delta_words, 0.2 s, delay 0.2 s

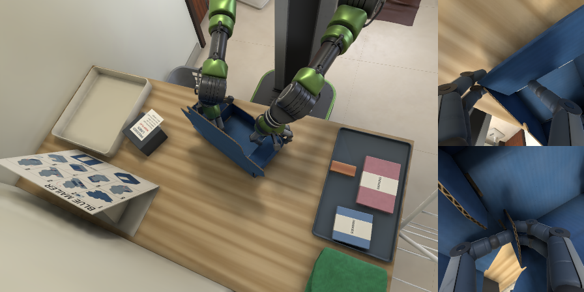R -177 848 434, -2 94 -33, 45 -29 -84, 0, tips 0 -4 125, 12 8 132, -12 10 131. L 19 825 366, 1 100 0, -99 1 -11, 62, tips 0 37 144, 12 -48 145, -12 -37 145. Base. Camera 884, -17 90 39, 98 19 0

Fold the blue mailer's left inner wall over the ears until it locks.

R right 3 down 1 away 2 tipaway 0t500515488i500483488m500483490 L right 7 down 22 near 1 ccw 2 tipleft 1 close 15t500470491i500533496m500522497 B500500500
